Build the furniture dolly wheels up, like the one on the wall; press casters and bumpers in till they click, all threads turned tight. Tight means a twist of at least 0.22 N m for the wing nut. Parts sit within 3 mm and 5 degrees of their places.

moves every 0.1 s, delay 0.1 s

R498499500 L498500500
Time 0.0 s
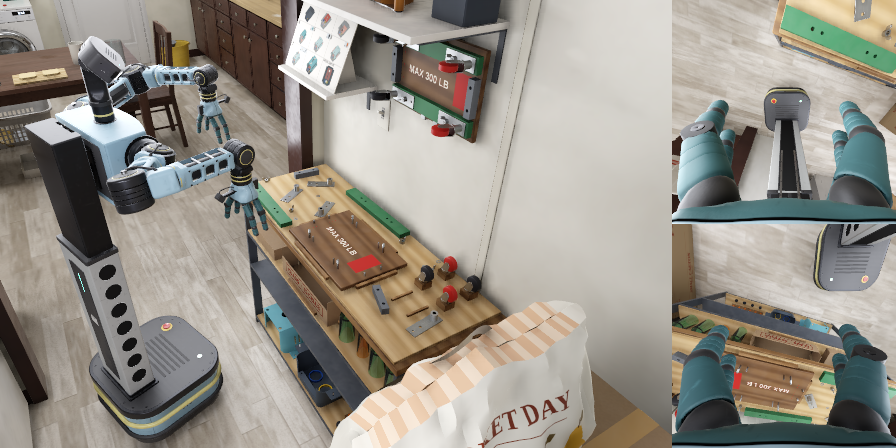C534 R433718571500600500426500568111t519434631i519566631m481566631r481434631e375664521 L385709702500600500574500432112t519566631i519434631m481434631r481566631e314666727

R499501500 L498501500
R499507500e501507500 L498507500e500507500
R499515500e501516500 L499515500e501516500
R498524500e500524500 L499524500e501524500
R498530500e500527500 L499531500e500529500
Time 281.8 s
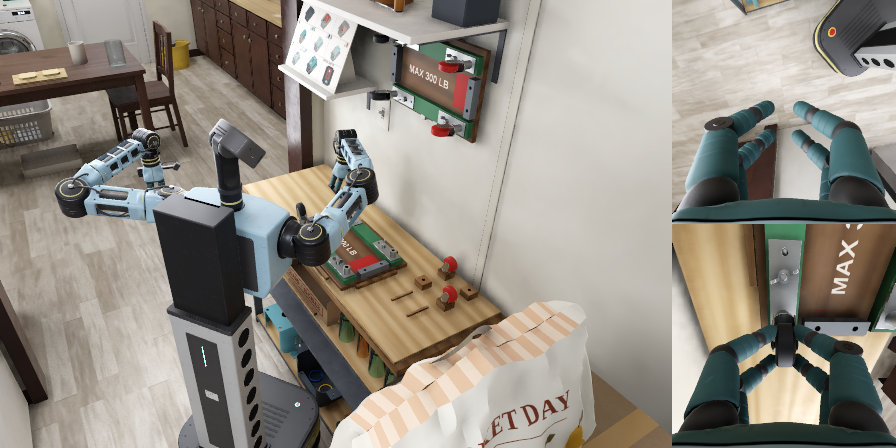C534 R507752665497600498415497447012t519487629i519516630m481514630r481486629e520700590 L345742641500600500529500404019t518517631i519482631m481482631r481517631e309702575

R501504499
R501507499
R501510499
R501512499
R501512499
R501511499t499537470i500449446m500450445r500549447
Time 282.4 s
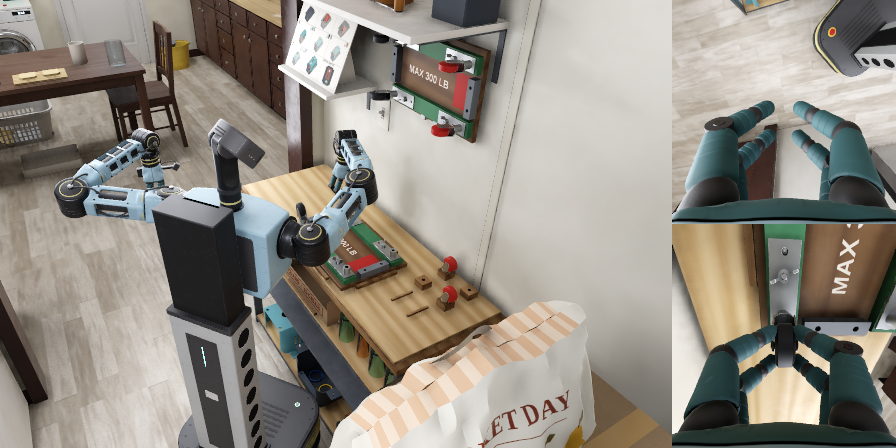C534 R507752665497600499415497447012t519487629i519515630m481514630r481486629e520701590 L345742640500600500529500404019t518517631i519482631m481482631r481517631e309702575

R501505499
R501500499
R500498499
R500496499
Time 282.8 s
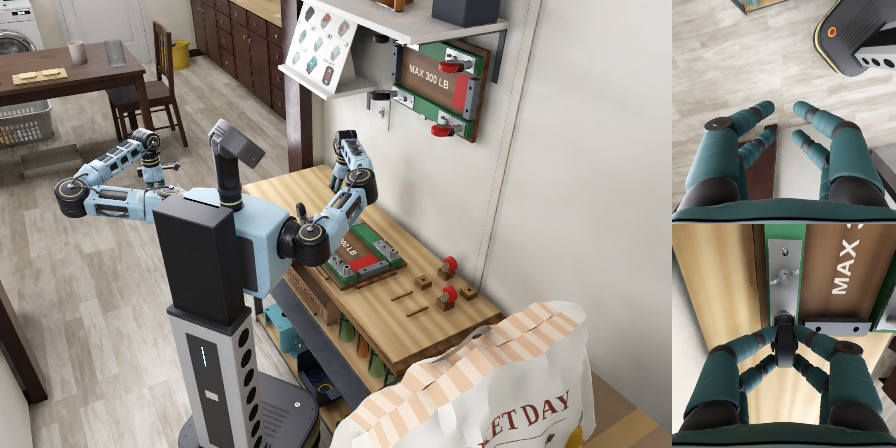C534 R508752665497600498415496447012t518487629i519515630m481514630r481486629e520701590 L345742641500600500529500404019t518517631i519482631m481482631r481517631e309702575

hold
hold
hold
R500498499500500500500
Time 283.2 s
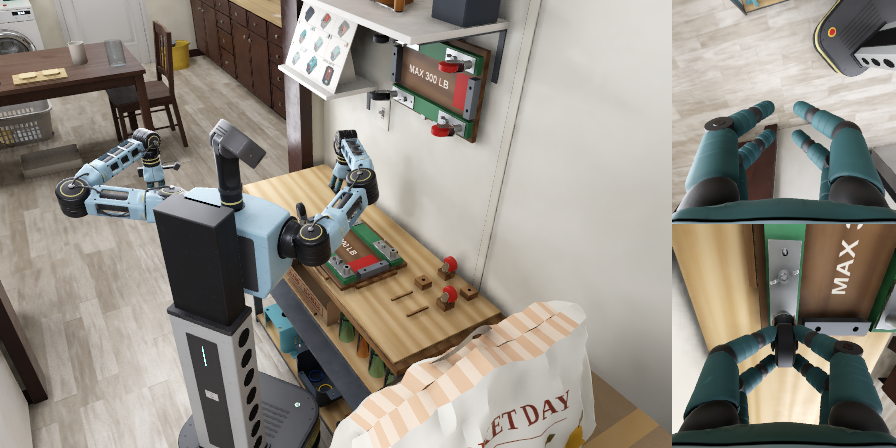C534 R508752665497600498415496447012t518487629i519515630m481514630r481486629e520701590 L345742641500600500529500404019t518517631i519482631m481482631r481517631e309702575

R501499499t500530480i500455463m500455462r500543464
Rt500512495i500481492m500481492r500518492
R501500499t500499500i500501500m500501500r500499500
Rt500497500i500503500m500503500r500497500
Rt500496500i500504500m500504500r500496500
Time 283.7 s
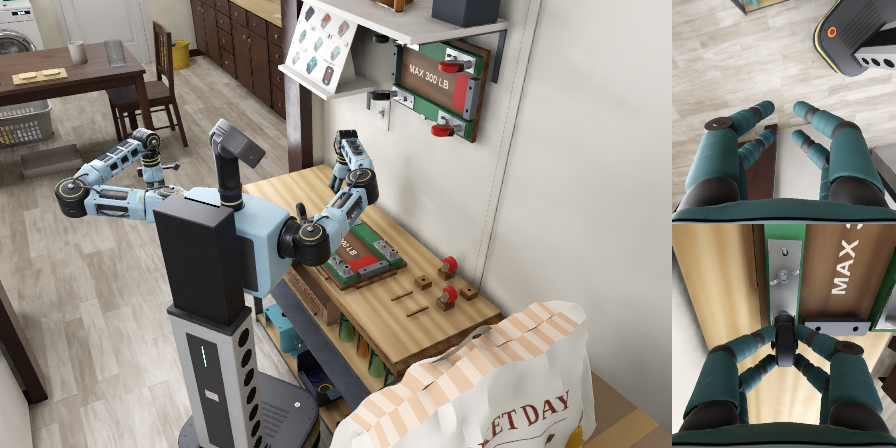C534 R508752665497600498415496447016t518485629i519518631m481517631r481484630e520701590 L345742641500600500529500404019t518517631i519482631m481482631r481517631e309702575

Rt500497500r500497500
R500500498
hold
Rt500498500i500501500m500502500r500498500
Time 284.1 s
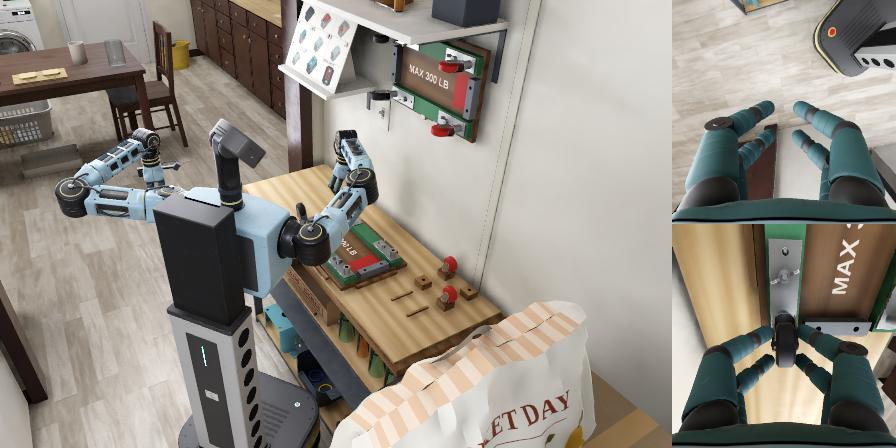C534 R508752665497600498415496447022t518482629i519521631m481520631r481481630e520701590 L345742641500600500529500404019t518517631i519482631m481482631r481517631e309702575

hold
R501498499t500497501i500502500m500503500r500497501
R501491499t500497501
R501481499t500497501r500498501
R501472498t500498501i500501500m500501500
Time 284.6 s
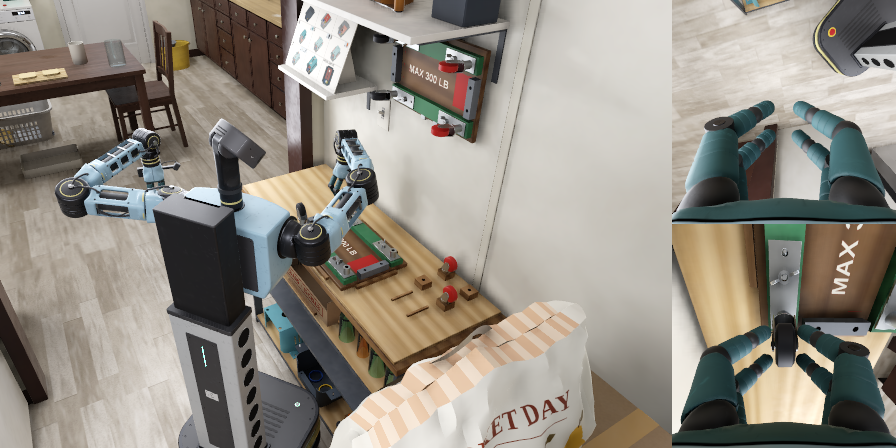C534 R508752665497600498415496447027t518479630i519522631m481522631r481479630e520700590 L345742641500600500529500404019t518517631i519482631m481482631r481517631e309702575

R503469495500497500500r500498500
R513475485500486501500e511486490
R527485471499472502500r500499500
R543495456498457502500
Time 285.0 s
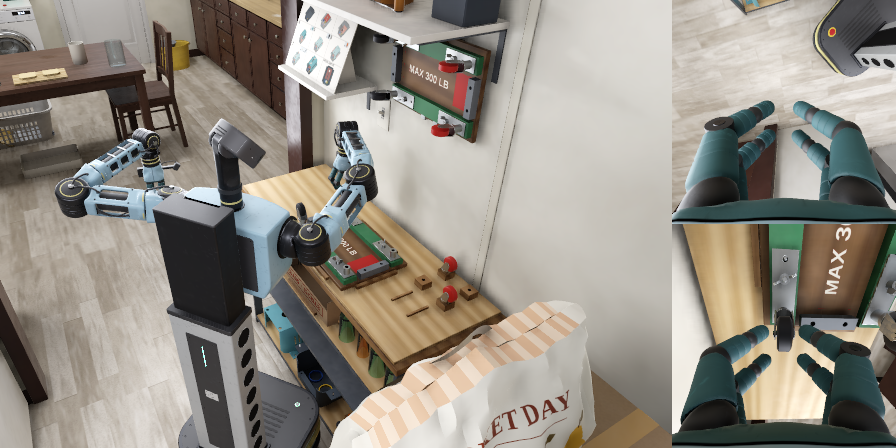C534 R509743664497600498417496444030t518477631i519523631m481523631r481477631e520697589 L345742641500600500529500404019t518517631i519482631m481482631r481517631e309702575

R553501445497446502500
R559503440496439502500
R561505437495436501500
R561506437495435500500
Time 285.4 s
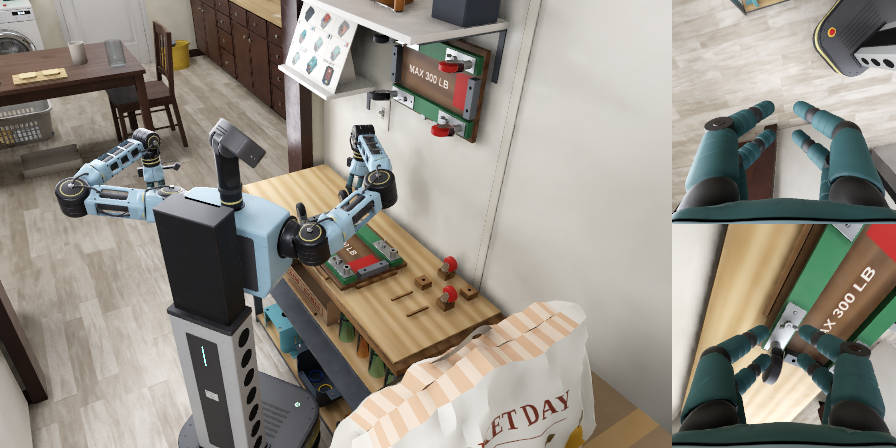C534 R523742649497600494457493410030t518477631i519523631m481523631r481477631e535696576 L345742641500600500529500404019t518517631i519482631m481482631r481517631e309702575

R561507436495435499500
R561507436495436499500
R561508436495436498500
R561508436495436497500
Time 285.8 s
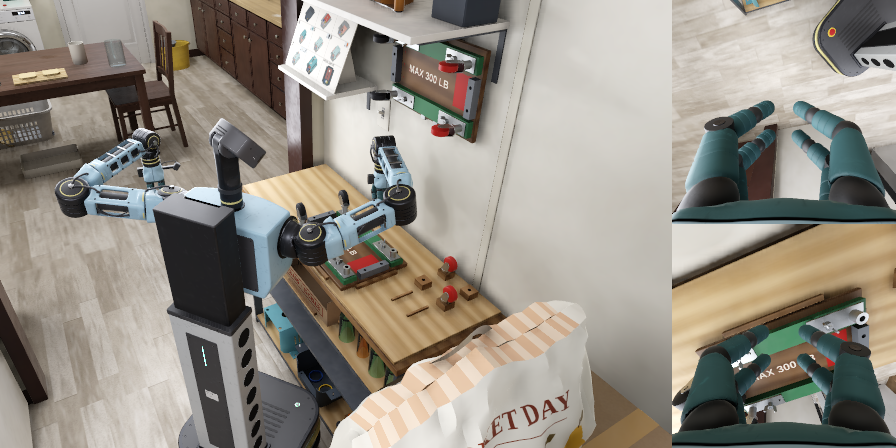C534 R543744629503599490527489404030t518477631i519523631m481523631r481477631e546698558 L345742641500600500529500404019t518517631i519482631m481482631r481517631e309702575

R561509436495435496500
R561509435496435496500
R561509435497435495500
R560508435498436495500
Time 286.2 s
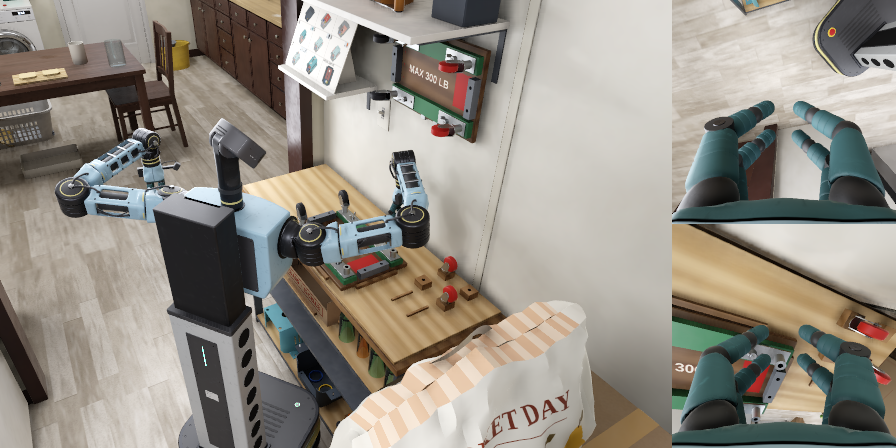C534 R563747609514599492582484446030t518477631i519523631m481523631r481477631e552703537 L345742641500600500529500404019t518517631i519482631m481482631r481517631e309702575

R560508436499436495500
R557508439499439495500
R552508444500444495500
R539506458500458496500
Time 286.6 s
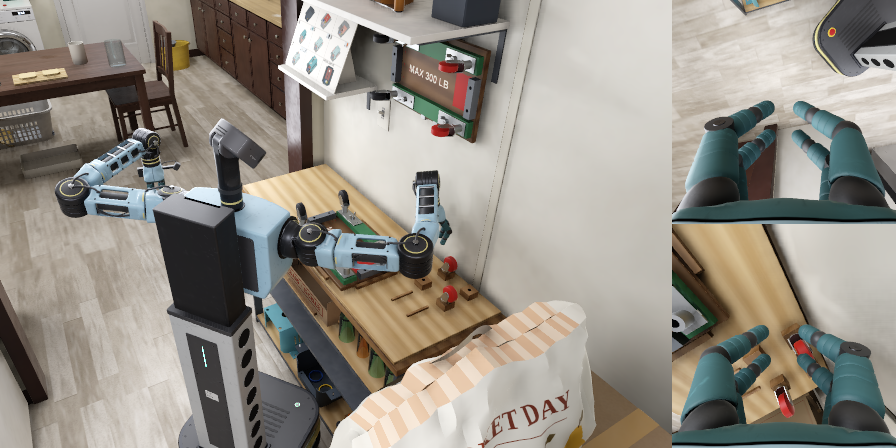C534 R582750588520598504597479512030t518477631i519523631m481523631r481477631e550710514 L345741640500600500529500404019t518517631i519482631m481482631r481517631e309701575

R524504473500473497500
R512502487
R504501495500494499500
hold
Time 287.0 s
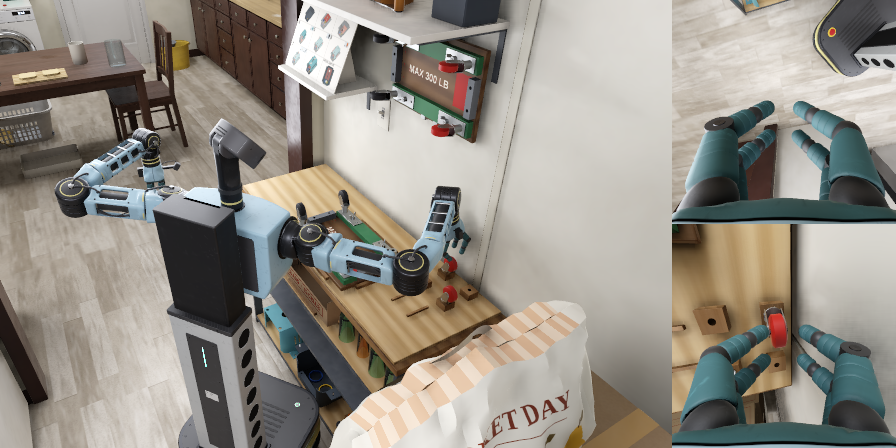C534 R592752577521597512585476547030t518477631i519523631m481523631r481477631e547713504 L345741640500600500529500404019t518517631i519482631m481482631r481517631e309701575

hold
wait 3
R499499500
R498499501
hold
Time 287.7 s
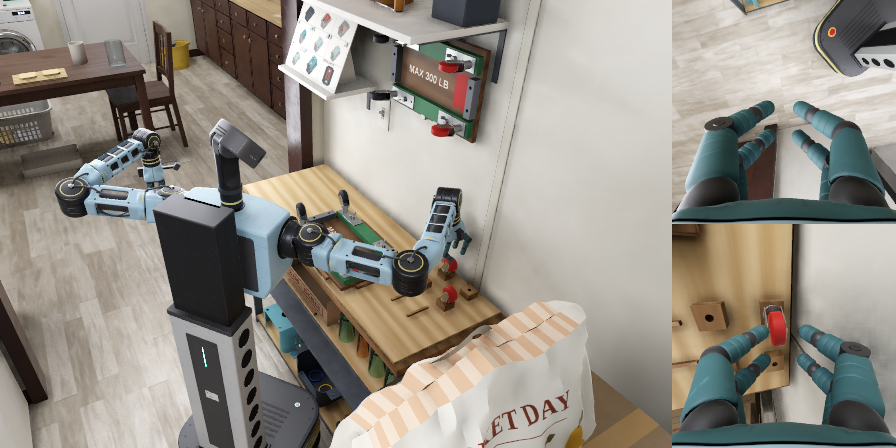C534 R593752577521597513584476549030t518477631i519523631m481523631r481477631e546713504 L345741641500600500529500404019t518517631i519482631m481482631r481517631e309701575

hold
hold
hold
R500506500500501500500e499503501
R500514500e499504500
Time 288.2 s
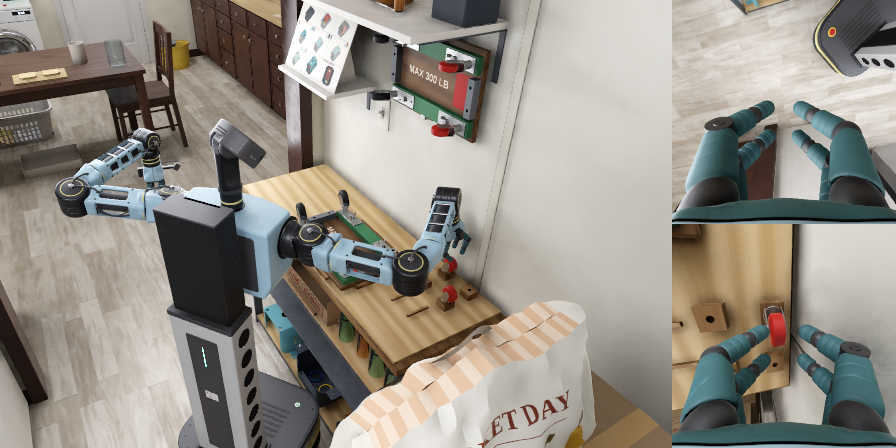C534 R592752577521597513584476549030t518477631i519523631m481523631r481477631e546713504 L345741640500600500529500404019t518517631i519482631m481482631r481517631e309701575

R500521500e498504499
R500525499e498504499
R499522499
R499517499t500505500i500496500m500496500r500504500
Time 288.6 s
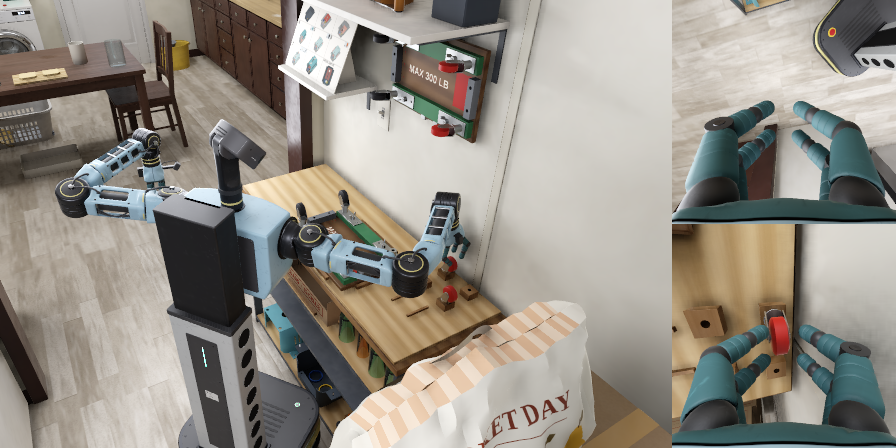C534 R592757578521597512584476548030t518477631i519523631m481523631r481477631e546714504 L345741641500600500529500404019t518517631i519482631m481482631r481517631e309702575

R499510499
Rt500505500i500496500m500496500r500504500
Rt500505500i500496500m500496500r500504500
Rt500505500i500496500m500496500r500504500
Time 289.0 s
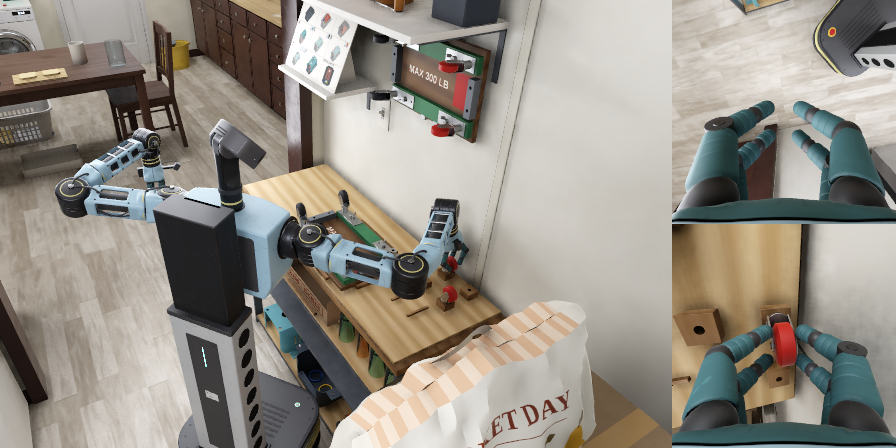C534 R592762577521597512584476548022t518481631i519520631m481520631r481480631e546714503 L345741640500600500529500404019t518517631i519482631m481482631r481517631e309702575

Rt500499500i500501500m500498500r500504500
Ri500501500m500501500r500504500
Rr500504500
Rt500511496i500485495m500485495r500513495
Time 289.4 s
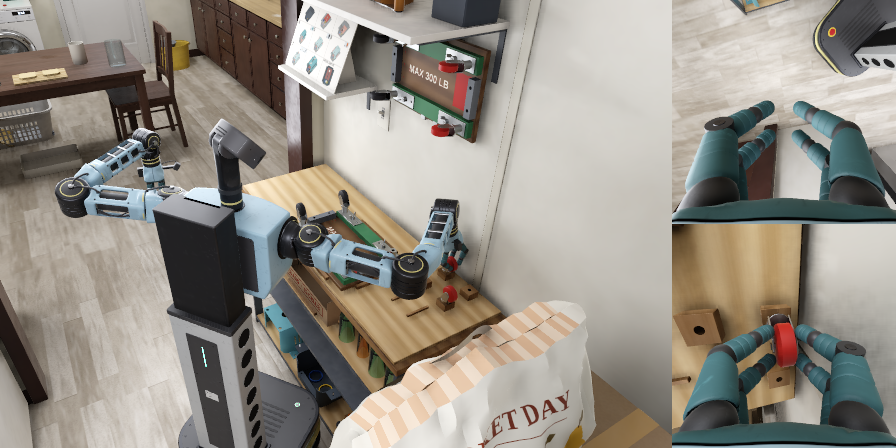C534 R592762577521597512584476548021t518482631i519520631m481519631r481483631e546715503 L345741640500600500529500404019t518517631i519482631m481482631r481517631e309702575

Rt500528486i500461477m500460476r500536477
Rt500533480i500454466m500453465r500543465
Ri500457467
R500497500t500535477i500454461m500452459r500545459
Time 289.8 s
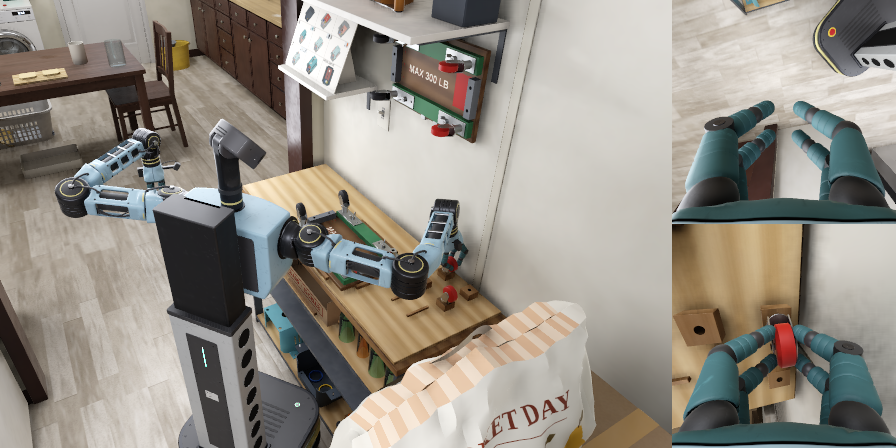C534 R592762577520597512584476548014t518485630i519515630m481516631r481487630e546715503 L345741640500600500529500404019t518517631i519482631m481482631r481517631e309702575

R500490501500500499500t500538473i500451454m500450452r500548452
R500481501t500540468i500450446m500448444r500549445
R498475501
R493473503i500450447m500448445
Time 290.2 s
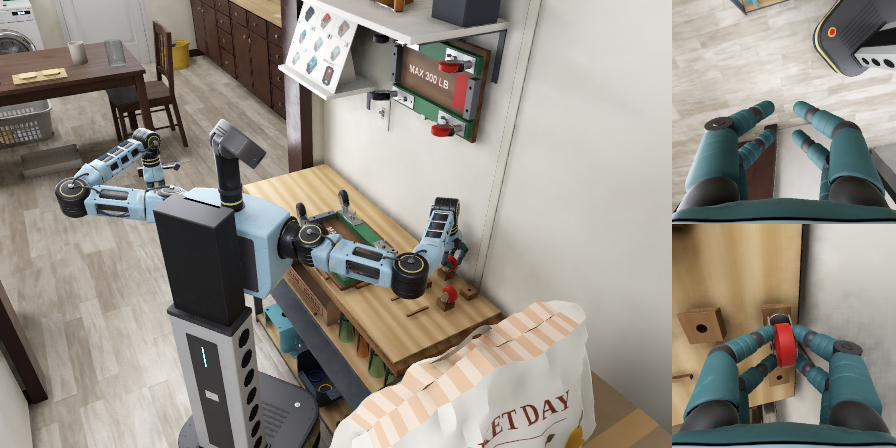C534 R592760577520597512584477548013t518485630i519515630m481516631r481487630e546714503 L345741640500600500529500404019t518517631i519482631m481482631r481517631e309702575

R474472509500500501500
R453472515499501502500t500539471i500451451m500450449r500549449
R434473521498501503500t500535476i500454460m500452458r500546458
R424475524498500503500t500534477i500455462m500453460r500545459
